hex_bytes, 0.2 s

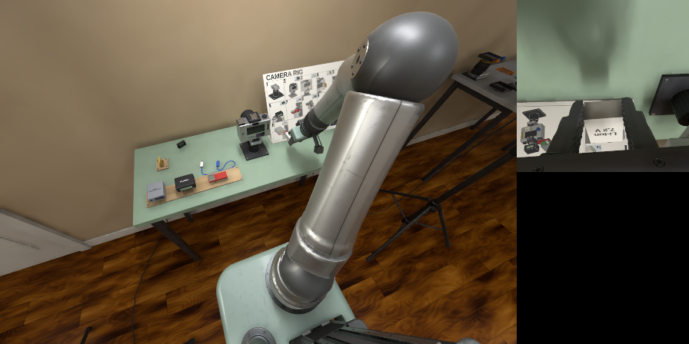R 156 568 579, -18 89 42, -92 0 -40, 37. Base. Camera 665, 0 81 59, 100 0 0

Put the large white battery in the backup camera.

7E4A5D7918157F3856C13800800800
